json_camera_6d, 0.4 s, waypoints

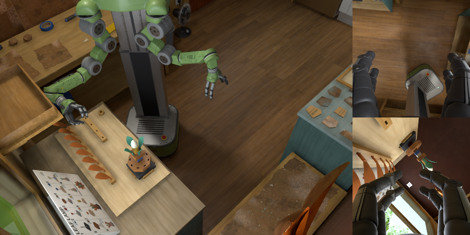R -527 9 1717, 77 61 -20, 55 -79 -26, 30, tips 18 -23 146, 18 23 147, -18 23 146, -18 -22 146. L 251 -176 1895, 24 66 71, -70 63 -35, 126, tips 18 74 147, 18 -74 147, -18 -74 147, -18 74 147. Base. Camera 1540, -6 -60 -80
{"right": {"position": [-0.527, 0.009, 1.717], "rotation": [0.317, -0.091, 0.944, 0.553, -0.791, -0.262], "gripper": 0.030, "thumb": [0.018, -0.023, 0.146], "index": [0.018, 0.023, 0.147], "middle": [-0.018, 0.023, 0.146], "ring": [-0.018, -0.022, 0.146]}, "left": {"position": [0.251, -0.176, 1.895], "rotation": [0.677, 0.412, -0.609, -0.696, 0.627, -0.349], "gripper": 0.126, "thumb": [0.018, 0.074, 0.147], "index": [0.018, -0.074, 0.147], "middle": [-0.018, -0.074, 0.147], "ring": [-0.018, 0.074, 0.147]}, "base": [0.000, 0.000, 0.000]}

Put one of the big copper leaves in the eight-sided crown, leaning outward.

{"right": {"position": [-0.666, -0.027, 1.778], "rotation": [0.273, -0.125, 0.954, 0.540, -0.800, -0.260], "gripper": 0.031, "thumb": [0.018, -0.023, 0.146], "index": [0.018, 0.023, 0.147], "middle": [-0.018, 0.023, 0.146], "ring": [-0.018, -0.022, 0.146]}, "left": {"position": [0.251, -0.176, 1.895], "rotation": [0.677, 0.412, -0.610, -0.696, 0.627, -0.349], "gripper": 0.126, "thumb": [0.018, 0.074, 0.147], "index": [0.018, -0.074, 0.147], "middle": [-0.018, -0.074, 0.147], "ring": [-0.018, 0.074, 0.147]}, "base": [0.000, 0.000, 0.000]}
